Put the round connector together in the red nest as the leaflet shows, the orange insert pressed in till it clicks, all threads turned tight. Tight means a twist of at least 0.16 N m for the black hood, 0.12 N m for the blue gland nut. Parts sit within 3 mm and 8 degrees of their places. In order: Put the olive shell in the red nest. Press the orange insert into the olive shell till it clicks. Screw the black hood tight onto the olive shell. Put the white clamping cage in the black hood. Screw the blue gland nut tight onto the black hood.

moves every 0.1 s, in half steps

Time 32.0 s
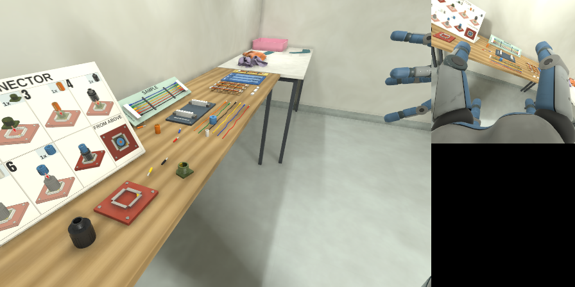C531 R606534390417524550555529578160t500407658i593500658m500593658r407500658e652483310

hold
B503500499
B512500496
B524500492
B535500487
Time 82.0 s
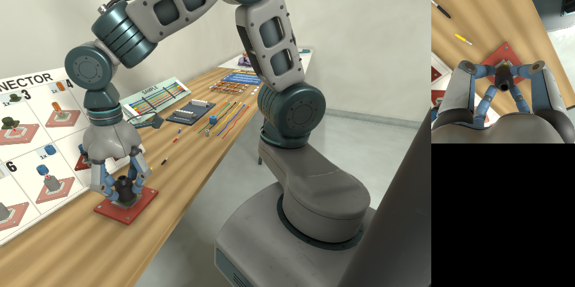C531 R449588355500600500482500402048t500467657i533500658m500534658r467500658e511488368

R500500500500390500500t500504500i495500500m500494500r505500500e501508503
R500500500500398500500
R500498500500412500500t500504500i495500500r505500500
R498500499500448500500t500504500i495500500m500494500r505500500
R500502500500486500500t500504501i499500500m500499500r505500500
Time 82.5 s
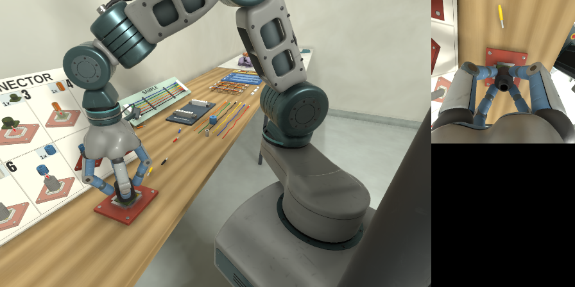C531 R449588355500600500551499414037t500472657i529500658m500528658r473500658e511488368

R502502501500530500500t500504500r505500500
R500502500500564500500t500505500m500500499r501500500
R500502500500588500500t500502499i493500498m500492498r505500498
R500500500502604501500t500505498i486500495m500485495r510500496
R500500500500610500500t500508496i481500492m500480492r515500493
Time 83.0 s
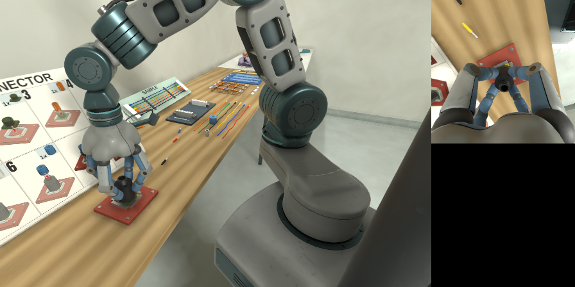C531 R449588355500600500484500401033t500475657i528500658m500527658r475500657e511488368

R500500500500612500500r515500493
R502500501500612500500t500508496
R500500500500612500500m500483492
R500502500500612500500e501508503
R500502500500612500500
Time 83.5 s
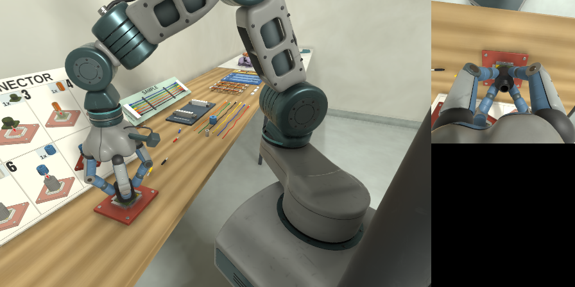C531 R450588355500600500407500463032t500475657i527500658m500527658r476500657e511488368

R501502498500612500500
R499502497500610500500
R498500499500610500500
R498502499499612502500
R498502499499612502500
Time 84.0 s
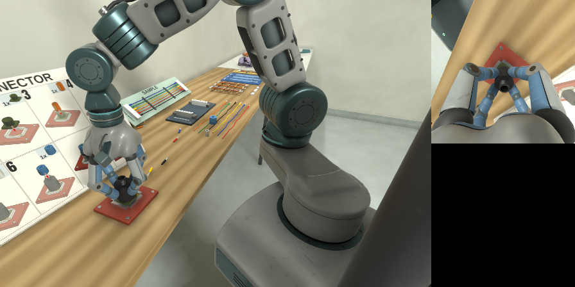C531 R450588355500600500420500560032t500475656i527500657m500527658r476500657e512488368

R496500498500612500500
R496502498500612500500
R496502498500612500500
R497502501499612502500
R497502501499612502500e503508504
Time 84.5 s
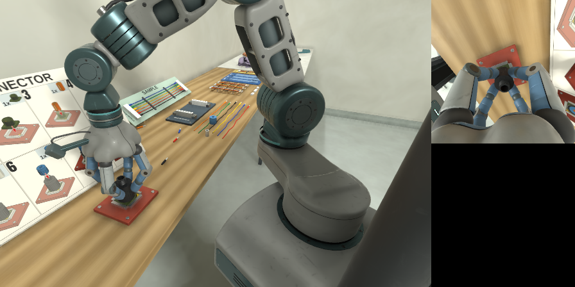C531 R450588354500600500509500600032t500475656i527500658m500527658r476500657e511488368

R497502501500612500500
R497502501500610500500
R495502502500602500500
R496500503501588503500
R496502503501554503500i483501493m501483493r514501494
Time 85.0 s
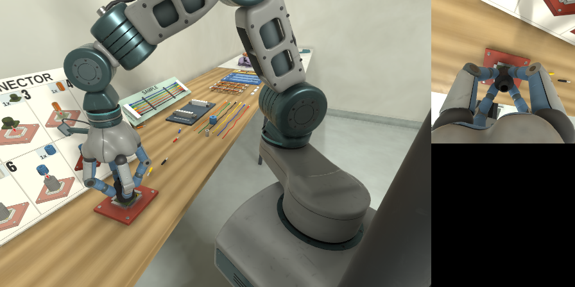C531 R449588354500600500583500556032t500475656i527500657m500527657r476500657e511488368

hold
R498500504500504500500
hold
Ri483501493m501483493r514501494
Rt500505498i489501496m501489496r509501496
Rt500501499i497500499m500497499r502500499
R497498501499490502500t500498500i502500500m500502500r498500500
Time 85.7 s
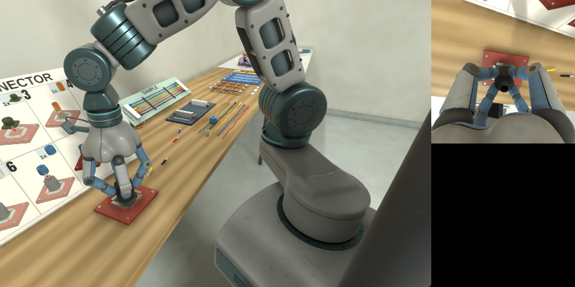C531 R449588354500600500585500552033t500475656i527500658m500527658r475500657e511488368

R499498502499464502500t500496500i504500500m500504500r497500500
R499500502500434500500t500494500i505500500m500505500r494500500
R502500501502412501500t500494501r493500500
R500500500500402500500r493500500
R502498501500396500500r496500500
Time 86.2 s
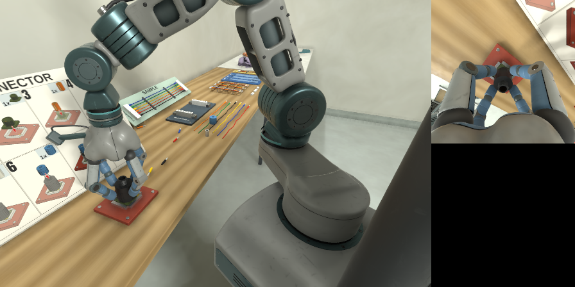C531 R449588355500600500540500591046t500468657i533500658m500533658r467500657e511488368

R500498500500396500500r499500500
R500498500500396500500r501500500
R502500501500396500500
R502500501500396500500
R502500501500396500500
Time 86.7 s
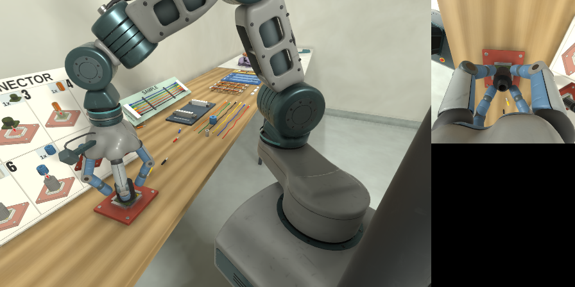C531 R449588355500600500448500586047t500468657i533500658m500533658r467500657e511487368

R500500500500396500500e501508503
R500500500500396500500
R502500501500396500500
R499500502500396500500
R499500502500396500500
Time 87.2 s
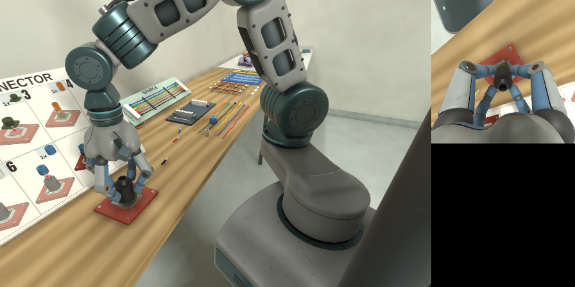C531 R450588355500600500400500507047t500468657i533500658m500533658r467500657e512488368

R500500500500396500500
R498500499500396500500
R498500499500396500500
R499500502500396500500
R500500500500396500500
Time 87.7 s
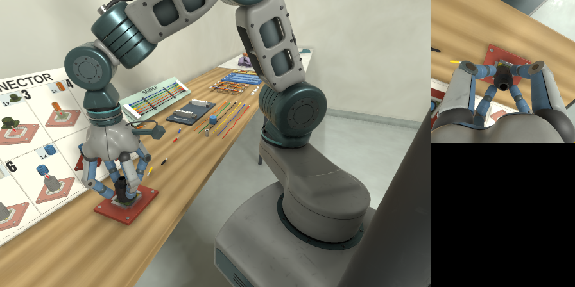C531 R449588355500600499437500423047t500468657i533500658m500533658r467500657e511488368

R500500500500396500500
R500500500502396501500
R500500500502396501500
R498500499500394500500e504506502
R498500499500396500500
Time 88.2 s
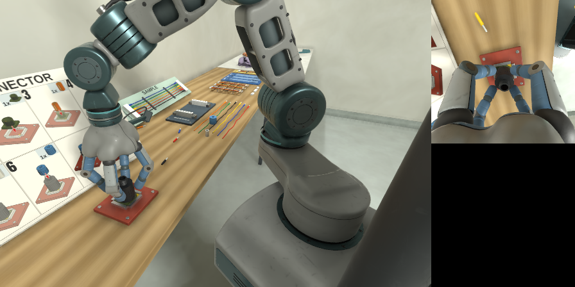C531 R449588355500600500527500404047t500468657i533500658m500533658r467500657e511488368

R500500500500398500500t500505500i494500499m500494499r504500500
R500498500500406500500
R500500500500424500500t500505500m500494499r504500500
R500500500499458502500t500505500i495500500m500499500r504500500
R500502500499496502500t500505500i495500500m500501500r504500500
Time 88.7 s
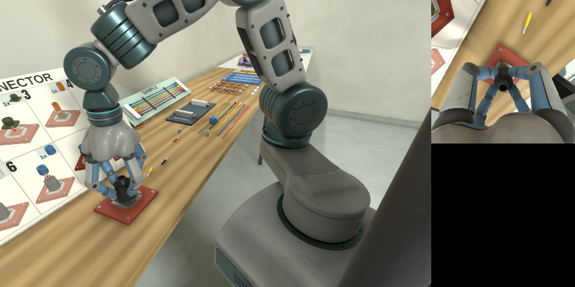C531 R449588355500600500584500446036t500473658i528500657m500529657r471500657e511488368

R500502500500536500500t500505500i501500500r504500500
R500502500500570500500t500499500i501500500r501500500
R500500500500594500500t500503498i493500497m500492497r505500498
R502500501500606500500t500506497i485500495m500485495r510500496
R502500501500612500500t500511495i481500492m500482493r514500493
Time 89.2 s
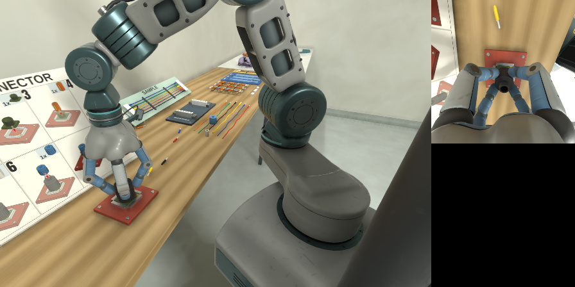C531 R449588355500600500545500411035t500476657i528500658m500529657r474500657e511488368

R500502500500614500500i484500493m500484494r514500494
R500502500498612499500t500509496m500485494e501506503
R498500499498612499500
R498502499500612500500i484500493
R498502499500612500500
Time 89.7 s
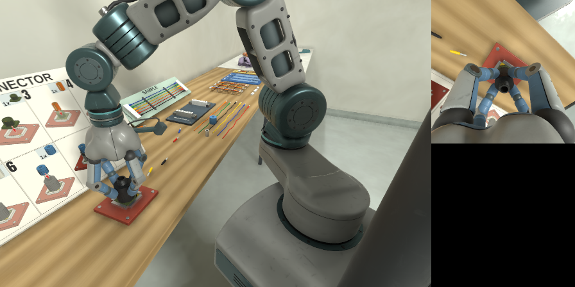C531 R450588355500600500438500422032t500477657i526500657m500528657r475500656e511488368

R498502499500612500500
R498502499500614500500
R498502499500614500500
R498502499500612500500
R498502499499612502500e501506503
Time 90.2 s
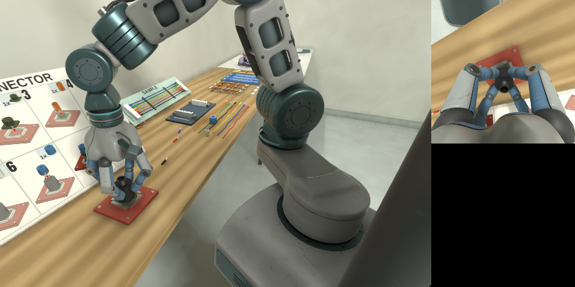C531 R450588355501600500401501513032t500477657i526500657m500528657r475500656e511488368

R496502500499614502500
R497502501499614502500
R496502500500612500500
R497502501500612500500
R496502503500610500500
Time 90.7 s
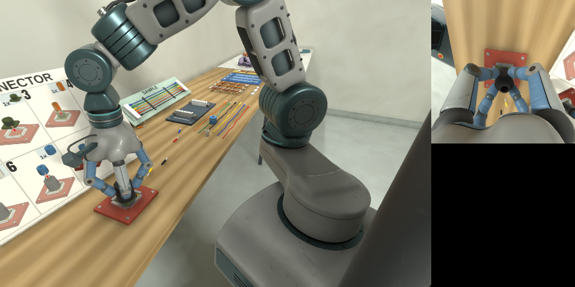C531 R450589354500600500460500592032t500477657i526500657m500528657r475500656e511488368

R496502503500602500500
R496502503502592501500
R496502503501578503500
R498502504499564502500e503506504
R498502504500552500500
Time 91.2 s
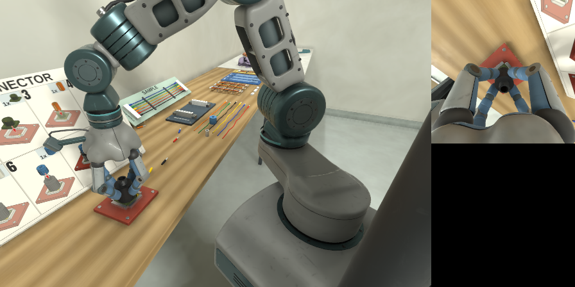C531 R449589354500600500531500595032t500477657i526500657m500528657r475500657e511488368

R498500504500540500500
R496502503502522501500
hold
Ri484499494m499485494r513499495
Ri484499494m499485494r513499495
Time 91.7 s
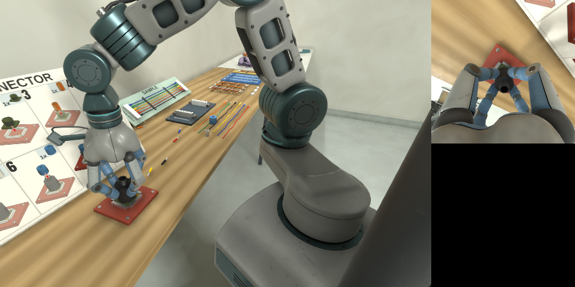C531 R449589354500600500552500585032t500477657i526500657m500528657r475500657e511488368

R498500504499502502500i484499493m499484494r514499494
R498500504499514502500t500511495i481499491m499482492r517499492
R498502504500530500500i481499491m498481492r517499492
R498502504500538500500i481499491m498481492r517499492
R498500504500538500500i481499491m498481492r517499492
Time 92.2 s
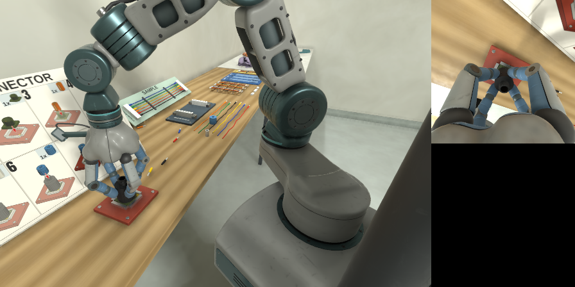C531 R449589354500600500568500573032t500477657i526500658m500528657r475500657e511488368

R498500504502526501500i481499491m498481492r517499493
Ri481499491m498482492r517499492
Ri481499491m498482492r517499492
Ri481498491m498482492r517498492
Ri481498491m498482492r517498492
Rt500507497i488499494m498488495r511499495
Rt500502499i497500499m500497499r503500499
R498498504t500498500i502500500m500502500r499500500
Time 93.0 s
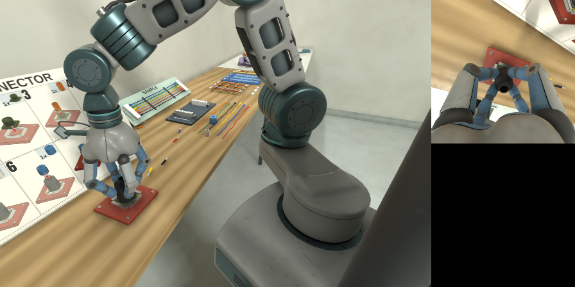C531 R449589355500600500573500569034t500475657i526500657m500528657r473500657e511488368

R499498502500502500500t500497500i504500500m500504500r497500500
R499492502t500493500i508500500m500507500r494500500
R502474501t500489500i510500500m500509500r490500500
R504458506499498502500i507500500m500505500r491500500
R513446524499492506500t500495500r496500500
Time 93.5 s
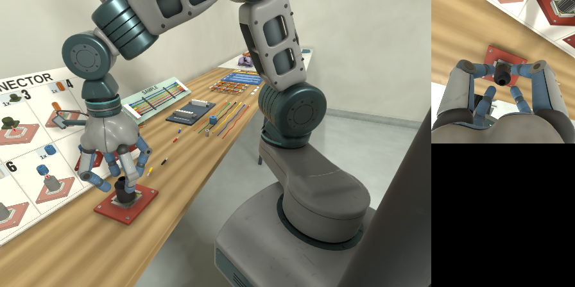C531 R450582356499600500572501569054t500464657i536500658m500536657r463500657e513487369

R526448548499482515500t500509500i491500500m500491500r509500500
R544466572501470527500i489500500m500489500r511500500
R552484587504460537500t500511500m500489500r511500500
R555494595512456541500t500502500i495500499m500495499r504500499
R555498595521456541500t500500501i498500500m500499500r501500500
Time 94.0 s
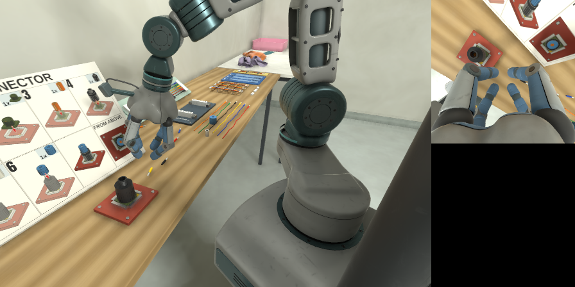C531 R461576377470595500544514589033t500474657i525500657m500526657r474500657e541481375

R555502595528458533500t500502500i495500499m500496499r504500499
R556502593533460524500t500501500i499500500m500500501r500500501
R551504593536462513500t500504499i495500499m500496499r504500499
R550504595536462499500t500501500i502500501m500500501r500500501
R548504594532462484500
